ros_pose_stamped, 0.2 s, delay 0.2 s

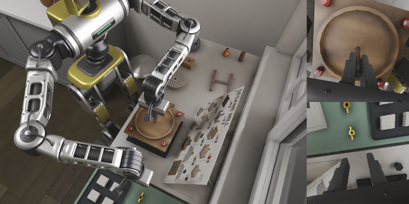R 511 -309 152, 0 0 -100, -96 -27 0, 33. L 392 -63 150, 0 -1 -100, -98 -21 0, 9. Base. Camera 716 -427 1033, -36 40 -85, 78 62 -3
right_pose: {position: {x: 0.5105, y: -0.3088, z: 0.1518}, orientation: {x: -0.798, y: 0.603, z: -0.001, w: 0.001}}
right_gripper: {position: 0.0329}
left_pose: {position: {x: 0.3916, y: -0.0634, z: 0.1504}, orientation: {x: 0.778, y: -0.629, z: 0.005, w: 0.004}}
left_gripper: {position: 0.0094}
base: {forward: 0.0000, left: 0.0000, turn_left: 0.000}

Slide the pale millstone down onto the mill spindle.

right_pose: {position: {x: 0.5108, y: -0.3087, z: 0.1520}, orientation: {x: -0.798, y: 0.603, z: -0.001, w: 0.001}}
left_pose: {position: {x: 0.3916, y: -0.0633, z: 0.1489}, orientation: {x: 0.778, y: -0.629, z: 0.005, w: 0.004}}
left_gripper: {position: 0.0245}
